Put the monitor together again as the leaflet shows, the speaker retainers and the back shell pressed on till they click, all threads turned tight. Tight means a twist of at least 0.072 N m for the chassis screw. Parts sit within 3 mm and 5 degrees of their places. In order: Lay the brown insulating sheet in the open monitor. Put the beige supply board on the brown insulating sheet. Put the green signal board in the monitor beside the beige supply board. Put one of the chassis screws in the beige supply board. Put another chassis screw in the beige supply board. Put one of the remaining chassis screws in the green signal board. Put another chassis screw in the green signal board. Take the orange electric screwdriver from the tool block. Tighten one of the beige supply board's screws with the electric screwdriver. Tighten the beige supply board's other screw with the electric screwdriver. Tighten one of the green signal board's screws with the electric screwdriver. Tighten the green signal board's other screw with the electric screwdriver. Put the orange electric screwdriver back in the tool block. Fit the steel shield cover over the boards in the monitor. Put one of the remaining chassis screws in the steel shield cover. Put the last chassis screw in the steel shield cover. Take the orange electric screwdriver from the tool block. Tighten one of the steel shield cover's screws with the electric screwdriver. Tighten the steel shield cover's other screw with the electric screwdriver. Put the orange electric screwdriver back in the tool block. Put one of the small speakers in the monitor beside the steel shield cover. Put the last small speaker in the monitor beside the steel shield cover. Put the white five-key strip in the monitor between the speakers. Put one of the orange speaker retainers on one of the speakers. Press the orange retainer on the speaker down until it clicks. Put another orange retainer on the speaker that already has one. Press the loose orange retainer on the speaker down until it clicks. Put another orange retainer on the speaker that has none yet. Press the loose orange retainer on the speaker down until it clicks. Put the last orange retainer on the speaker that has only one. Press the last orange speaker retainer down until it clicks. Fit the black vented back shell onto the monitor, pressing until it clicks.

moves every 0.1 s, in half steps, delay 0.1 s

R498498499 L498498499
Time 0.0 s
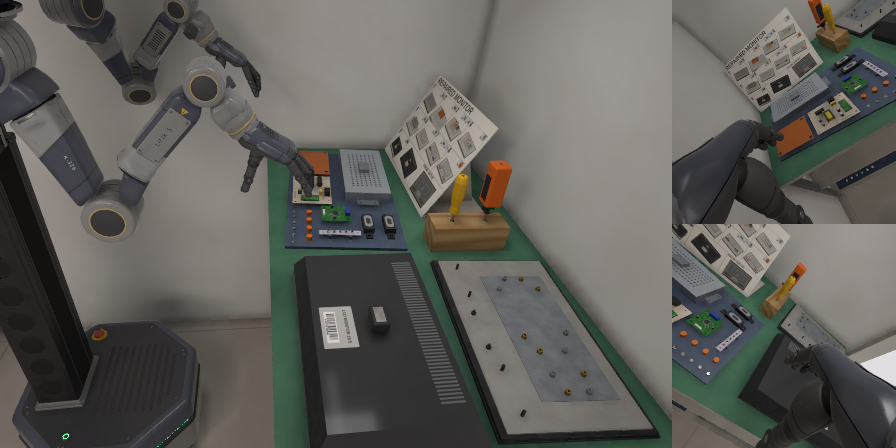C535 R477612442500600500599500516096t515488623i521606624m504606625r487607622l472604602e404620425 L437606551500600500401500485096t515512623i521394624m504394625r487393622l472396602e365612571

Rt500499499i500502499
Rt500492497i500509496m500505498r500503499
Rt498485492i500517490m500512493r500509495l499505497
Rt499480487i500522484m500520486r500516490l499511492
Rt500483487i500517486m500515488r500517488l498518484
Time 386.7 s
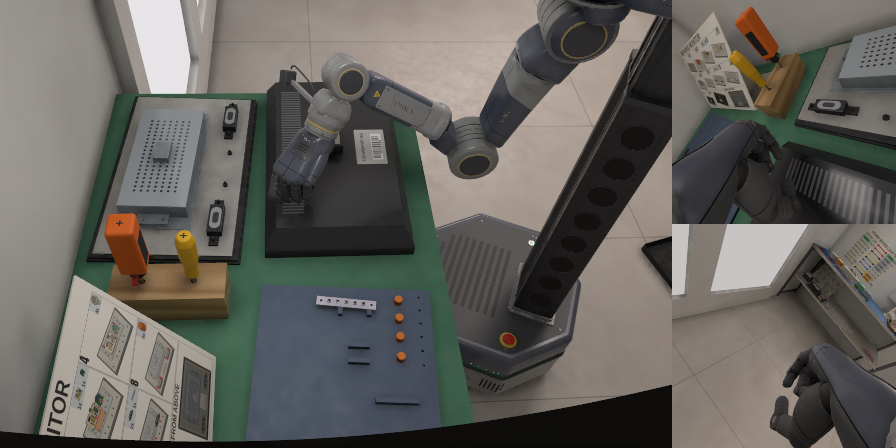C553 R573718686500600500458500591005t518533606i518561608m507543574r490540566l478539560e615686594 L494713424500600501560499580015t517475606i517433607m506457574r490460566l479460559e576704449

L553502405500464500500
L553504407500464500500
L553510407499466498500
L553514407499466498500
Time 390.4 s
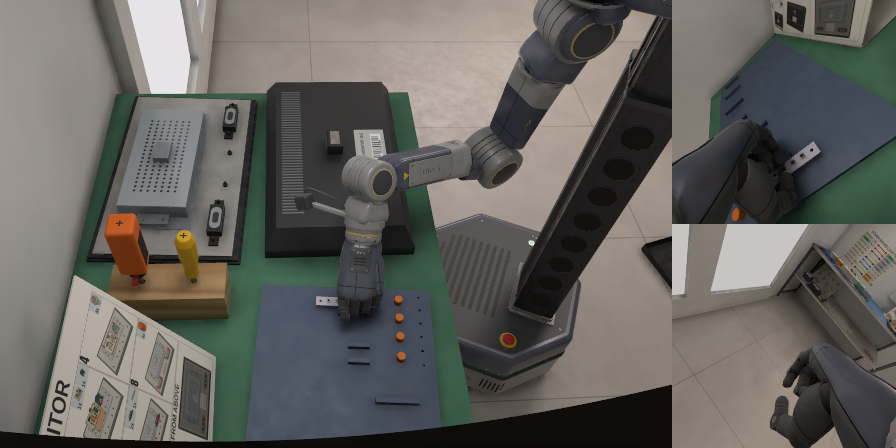C553 R573718686500600500458500591005t518533606i518561608m507543574r490540566l478539560e615686594 L518734381500600500508500600004t518468607i518441608m506457571r490460564l479461557e585707446

Lm500500497r500500497l500500498
hold
Lm500500497r500500497l500500498
L501490498
L500474500
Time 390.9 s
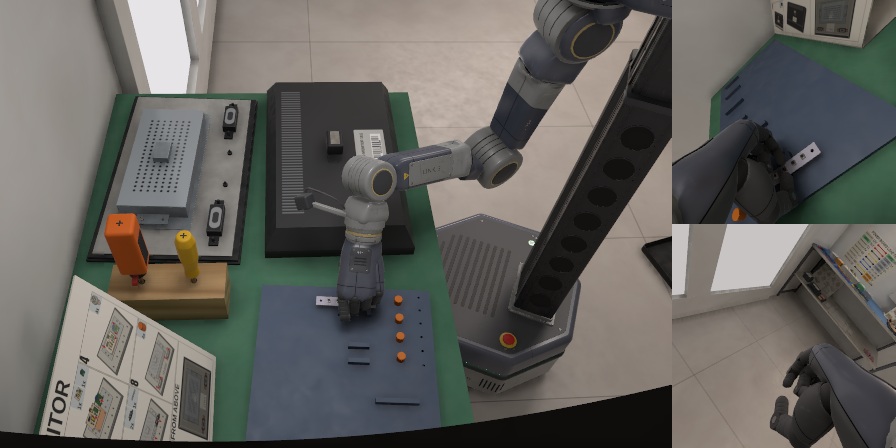C553 R573718686500600500458500591005t518533606i518561608m507543574r490540566l478539560e615686594 L518734381500600500508500600004t518468607i518441609m506457567r490460560l479460555e585707446

L496456505500504500500i501506497m500499498r500499499l500499498
L490444514500510500500
L478436527500520500500
L466430540502530501500r500499499
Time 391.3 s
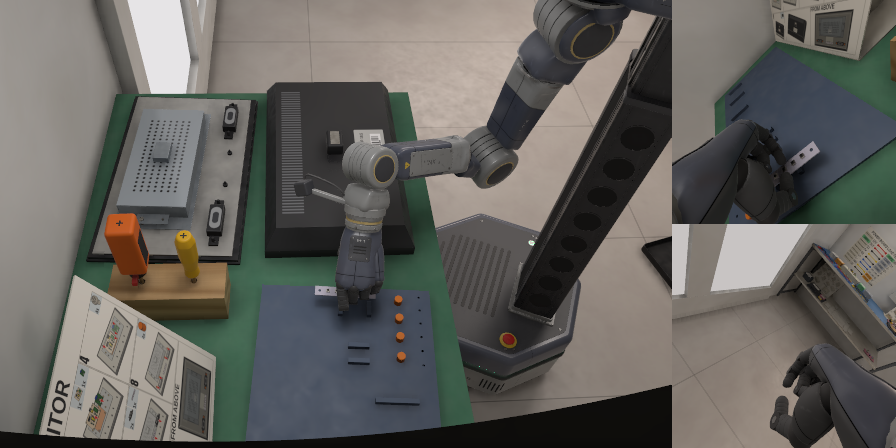C553 R573718686500600500458500591005t518533606i518561608m507543574r490540566l478539560e615686594 L517726383500600500511500599004t518468607i518441609m506456565r490459558l478459552e582706446

L459438551502536501500
L455450558500536500500
L449466565500536500500
L445478570500538500500
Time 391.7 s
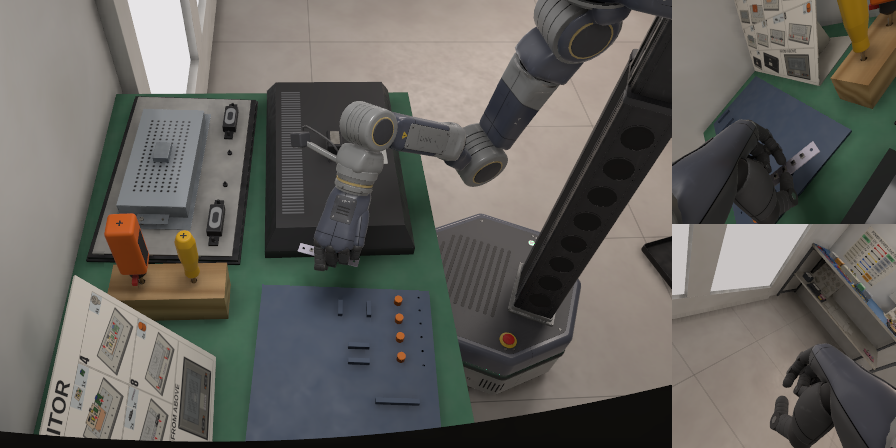C553 R573718686500600500458500591005t518533606i518561608m507543574r490540566l478539560e615686594 L508713394500600500535500594004t518468607i518441609m506456564r490459558l478459552e577704446

L442488573500538500500
L440494575500536500500
L440498575502536501500e482492499
L439498577502538501500
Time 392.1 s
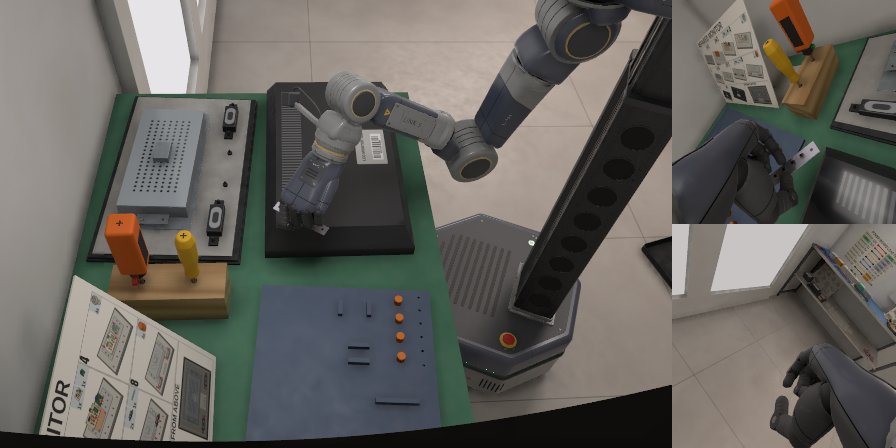C553 R573718686500600500458500591005t518533606i518561608m507543574r490540566l478539560e615686594 L495709410501600499560500580004t518468607i518441609m506456564r490459558l478459552e573703447

L440500575502538501500
L439500577501536502500
L439502577499536502500
L442504575500538500500
